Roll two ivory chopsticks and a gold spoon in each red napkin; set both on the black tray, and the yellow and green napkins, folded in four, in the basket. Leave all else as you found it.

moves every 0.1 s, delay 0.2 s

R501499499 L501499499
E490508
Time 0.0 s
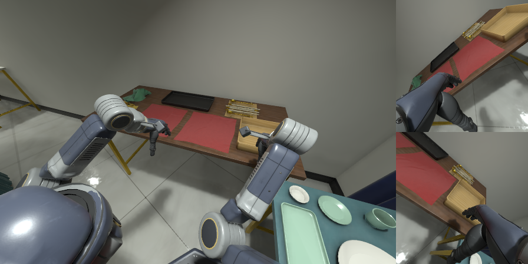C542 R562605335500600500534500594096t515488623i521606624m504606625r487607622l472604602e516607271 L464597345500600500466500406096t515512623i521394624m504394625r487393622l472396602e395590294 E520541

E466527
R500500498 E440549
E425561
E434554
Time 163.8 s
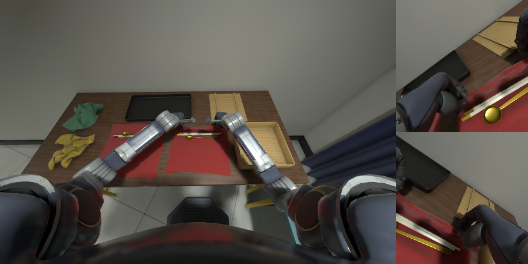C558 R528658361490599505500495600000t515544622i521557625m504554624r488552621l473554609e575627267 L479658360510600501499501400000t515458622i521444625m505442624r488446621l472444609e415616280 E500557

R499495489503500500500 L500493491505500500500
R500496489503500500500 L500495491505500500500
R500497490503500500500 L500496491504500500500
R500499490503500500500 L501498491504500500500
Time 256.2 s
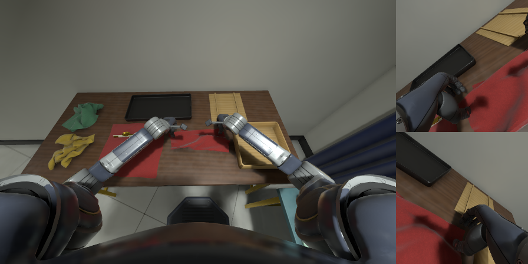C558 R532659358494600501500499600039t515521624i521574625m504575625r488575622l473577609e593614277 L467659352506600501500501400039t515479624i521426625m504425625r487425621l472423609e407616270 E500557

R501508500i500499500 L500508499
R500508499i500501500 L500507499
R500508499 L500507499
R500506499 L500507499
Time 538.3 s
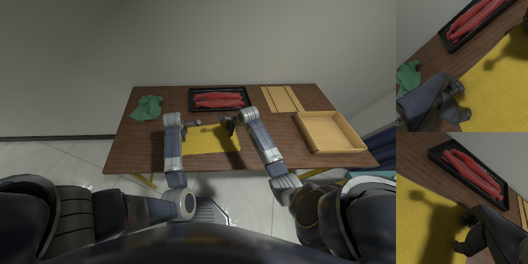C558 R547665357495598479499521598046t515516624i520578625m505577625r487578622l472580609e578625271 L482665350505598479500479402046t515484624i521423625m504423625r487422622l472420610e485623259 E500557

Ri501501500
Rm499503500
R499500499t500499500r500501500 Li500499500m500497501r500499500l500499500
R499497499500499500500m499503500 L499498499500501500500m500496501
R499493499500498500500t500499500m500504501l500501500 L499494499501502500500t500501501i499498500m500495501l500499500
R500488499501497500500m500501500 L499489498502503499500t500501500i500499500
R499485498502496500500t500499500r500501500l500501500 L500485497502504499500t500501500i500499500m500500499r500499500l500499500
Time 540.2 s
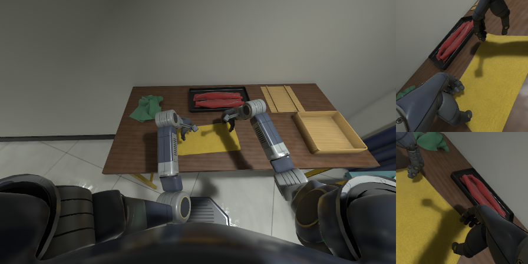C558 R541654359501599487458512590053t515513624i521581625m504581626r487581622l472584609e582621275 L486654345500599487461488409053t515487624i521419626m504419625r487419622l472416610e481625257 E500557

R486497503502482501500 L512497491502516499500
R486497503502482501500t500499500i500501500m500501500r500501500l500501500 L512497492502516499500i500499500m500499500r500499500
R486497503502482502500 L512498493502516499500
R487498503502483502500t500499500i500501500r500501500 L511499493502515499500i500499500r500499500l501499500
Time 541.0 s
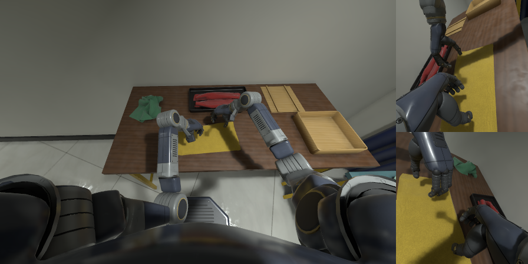C558 R530652363502600493417506556056t515511624i521582625m504582626r487583622l472585609e583614285 L497652340498600494423494436056t514489624i521417625m504417625r487417622l473414610e479626257 E500557

R489502499500486501500 L512502497502513498500
R488503499501485502500 L512503497501513498500
R487504498501485502500 L513504496501513499500e506496506
R488505499500486501500t500499500m500501500 L513505496501513499500t500501500m500499500l500499500
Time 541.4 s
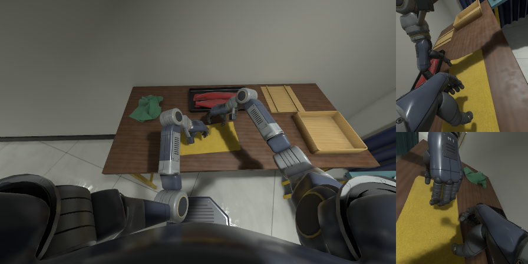C558 R526653363502600494407504536058t515511624i521583625m504583626r487584622l472586609e581612290 L502653338498600497412497453058t515489624i521417625m504417625r487416622l473414610e479626259 E500557

R488505499500486501500 L513505497501513499500
R489505499500486501500 L512505497501512499500
R489505499500488501500 L511505497501511498500
R490505499501489502500t501499500i500501500r500501500 L510505497501510498500i500499500r500499500
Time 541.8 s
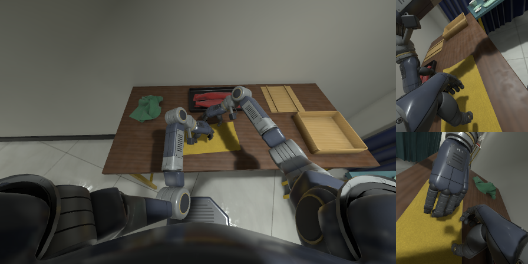C558 R521655363501600495401502515059t514510624i521583625m504584625r487584622l472586609e577609296 L508655337499600498404499471059t515490624i521416625m504416625r487416622l473413610e481625261 E500557

R492504498501490501500 L509504498501508499500
R494504498500492501500t500499500 L508503498501507500500
R495502499500495501500 L505502498501505500500
R497501499500497500500 L503502499500503499500
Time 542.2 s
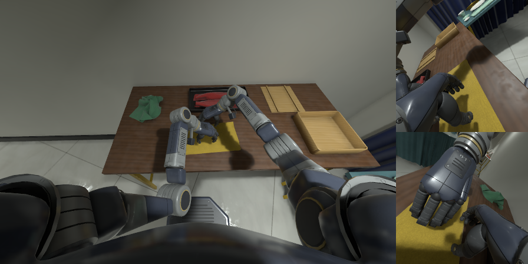C558 R517658363500600495400500497060t515510624i521584625m504584625r487584622l472586609e573606299 L513657337501600500401501486059t515490624i521416626m504416625r487415622l473413610e481624263 E500557

R498500499 L501501499
hold
hold
hold
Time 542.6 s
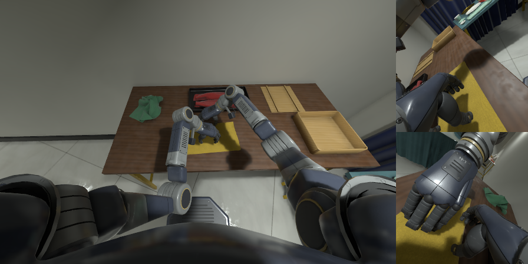C558 R515658363500600495400499491060t515509624i521584625m504584625r487585622l472586609e571605301 L515658336501600500400501492059t515490624i521416625m504416625r487415622l473413610e482623264 E500557

R499502499 L500502499
R498506499 L501506499
R497509498e498498502 L501509499
R497511498 L502511499
R498511499 L502512499
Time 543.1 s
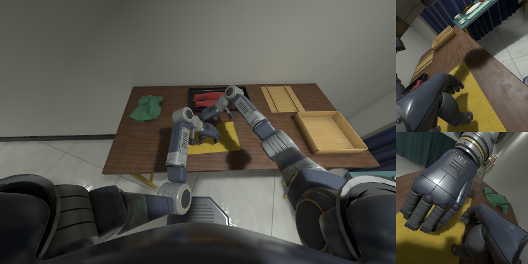C558 R515660363500600495400499492060t515509624i521584625m504584625r487585622l472586609e571605301 L515660336501600500400501491059t515490624i521416625m504416625r487415622l473413610e481623264 E500557

R498511499 L501511498
R498508499 L500508499501500500500
R499505499 L500505499
R500504499 L500504499
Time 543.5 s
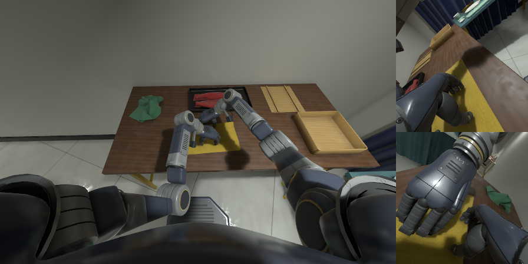C558 R514665363500600495400499492060t515509624i521584625m504584625r487585622l472586609e569606301 L516665336501600500400501491059t515490624i521416625m504416625r487415622l473413610e480624263 E500557

R500503499 L499503499
R500503499m500501500 L499503499
hold
hold
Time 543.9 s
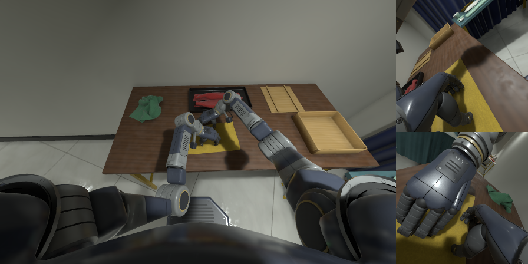C558 R514666363499600495400499492060t515509624i521584625m504584625r487585622l472586609e569606302 L516666337501600501400501491060t515491624i521416625m504416625r487415622l473413610e480625263 E500557

R500503499t500503500i499498500m500500501r500494500l500494500 Lt500497500i500501500r500506500l500506500
Rt500507500i499496500m500498500 Lt500492500i500503500m500502500
Rt501512499i500494500m500497500 Lt501488500i500506500m500503500
Rt501513499i500494500m500496500r500498500l500498500 Lt501487499i500506500m500503500
Rt500511499i500494500m500495500r500497500l500497500 Lt501488499i500506500m500504500r500503500l500502500
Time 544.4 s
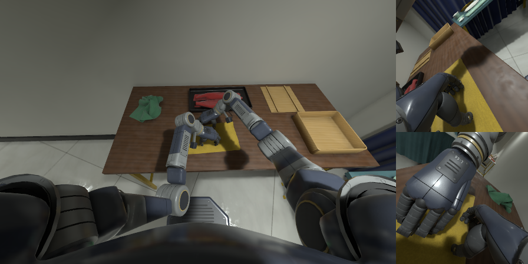C558 R514666364500600495400499492058t515510624i521582625m504584625r487580622l472581609e569606302 L516666337501600501400501491059t515490624i521416625m504416625r487420622l473418610e480624263 E500557

Rm500495500r500495500l500495500 Li500506500m500505500r500505500l500504500
Ri500496500m500495501r500494500l500495500 Lt500494499i500506499m500505499r500505500l500505500
Rt500501500m500496500r500495500l500496500 Lt500498500m500504500r500505500l500505500
Rl500497500 Li500504500l500504500
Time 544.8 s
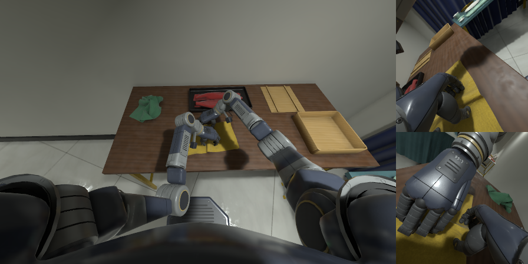C558 R514667363499600495400499492041t516522623i521575625m504579624r487576622l472577609e569606302 L516666337502600501400502491041t515477624i521422626m504421625r487424622l473421610e480624263 E500557

Rt500499501i500501500r501500500l500499500 Lt500502501i500501501r500501500l500501500
Rt499497501m500498501r500503500l500503500 Lt500504501i500498500m500499500r500498500l500498500
Rt499496501r500503500 Lt500506501i500500501m500501500r500497500
Rt499498501i500499500m500497501r499500500l500501500 Lt500503501i500502500m500503500r501500500l500500499
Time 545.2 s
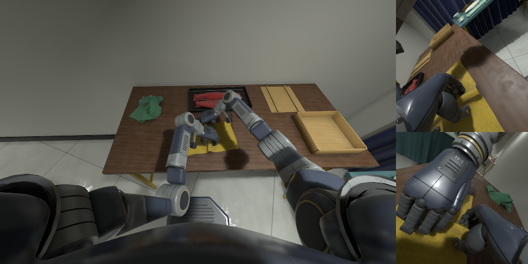C558 R514666363499600495400499492037t516523624i521573625m504576624r488572622l473573609e569606302 L516666337502600501400502491035t515476624i521426625m504425625r487428622l473426610e480624263 E500557

Rt500502500i500498500m499500500r500496500l500496500 Lt500498500m500501500r500504500l500504500
Rt500507499i500496500m500499500r500495500l500495500 Lt501492499i500504499m500501500l500504500
Rt501512498i500494499m500498500 Lt501489498i500506499m500502500r500503500
Rm500497500l500498500 Lr500502500l500502500
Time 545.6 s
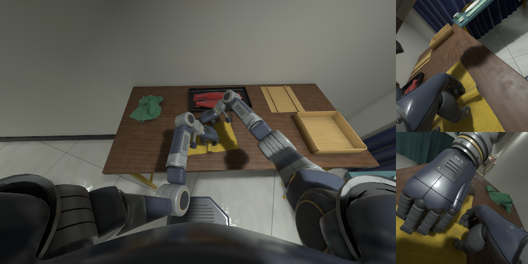C558 R514666364499600495400499492036t515523624i521572625m504575625r487571622l473573609e569606302 L516666337502600501400502491035t515476624i521427625m504427625r487429622l472427609e480624263 E500557

Rt500508498i500496499m500497500r500498500l500498500 Lt501493499i500505500m500502500r500502500l500502500
Rt500504499i500497500m500497500r500497500l500497500 Lm500502500r500503500l500503500
Ri500497500m500497500 Lt500497500i500504500m500503500
Rt500502500m500497500r500498500l500498500 Lt500497499i500504499r500503500l500503500
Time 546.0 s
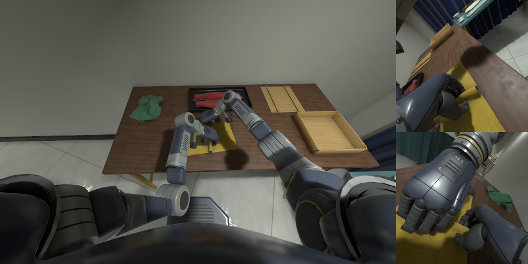C558 R514667363499600495400499492020t516534622i521566624m504572624r487568622l473570609e569606302 L517666337502600501400502492020t516465622i521432625m504429625r487432622l472430609e480624263 E500557

Rt499492502i500501501m500499501 Lt500497499i500504499m500503499r500503500l500503500
Rm500497501 Li500504500m500502500
Rr500501500 Lt500498500
Rm500497501l500501500 Lm500501500r500501500l500501500
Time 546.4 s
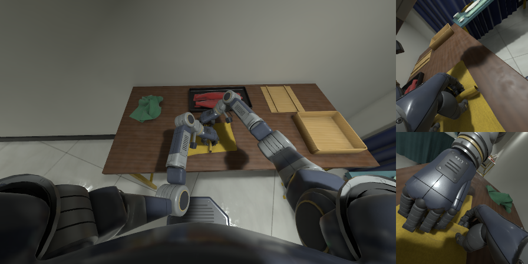C558 R514667363499600495400499492020t516532623i521565625m504569624r487566622l473568609e569606302 L516667337502600501400502492013t516462622i521435624m504433624r487436622l472434609e480625263 E500557

Rt500501500i500499499m500501500r500497500l500497500 Lm500502500r500502500l500502500
Rt500506499i500496499m500501500 Lt499501501m500501500r500502500
Rt501509498i500495499m500500499 Lt499503501i500501500r500502500l500502500
Rm500499500 Lt499503501i500500501
Rt500505499 Lt500499500i500502500m500501500r500501500
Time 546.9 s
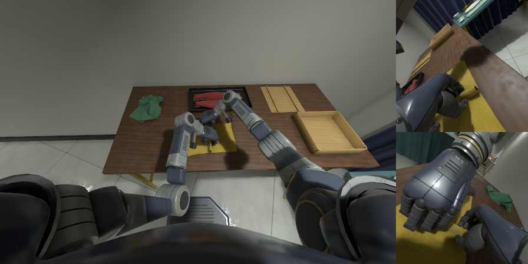C558 R514667363499600495400499492020t515531623i521564624m504568624r487564622l473566609e569606302 L516666337502600501400502492011t516462622i521437625m504435625r487438622l472436609e480625263 E500557

Ri500498500m500499501r500499500l500499500 Lt500497500r500501500l500501500
Rt500502500m500499501 Lt501494499i500503499m500502500r500501500
Rt500502500i500498500m500499501r500498500l500498500 Li500504499m500502500r500501500l500501500
Rt500502500i500498500m500498501 Lt500495498m500503499r500502500l500501500
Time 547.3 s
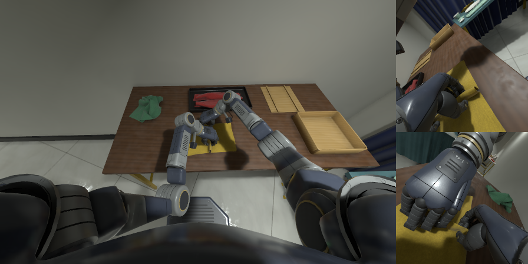C558 R514667363499600495400499492010t516539622i521560624m504567624r487563622l473565609e569606302 L517666337502600501400502492011t516462623i521438625m504435625r487439622l472437609e480624263 E500557

Rt500503499i500497499r500498500l500498500 Li500504499l500502500
Rm500498500r500498500l500498500 Lt500497499m500502500
hold
Ri500498500 Li500502500
Lt500499500r500501500
Lt500497500i500502500m500501500
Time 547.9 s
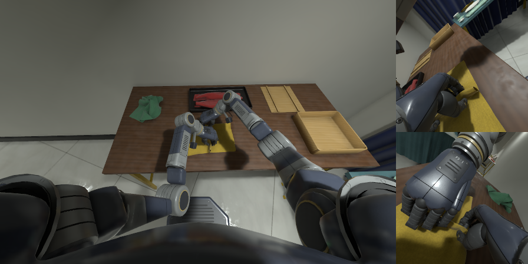C558 R514667363499600495400499492006t516541621i521558624m504564624r487559622l473561609e569606302 L516667337502600501400502491004t516459622i521441624m504438625r487441622l472440609e480625263 E500557

Rr500499500 Lt500496499i500503499r500502500l501501500
Rt500503500l500499500 Lm500502500
Lt500495498i500504499l500502500
Ri500498499m500499500 Ll500501500
Rt500503499i500497499r500499500l500499500
Rm500498500 Lr500502500
Rt500503499 Lm500501499
hold
R501500499 L499501499
R501499499 L499500499m500501500
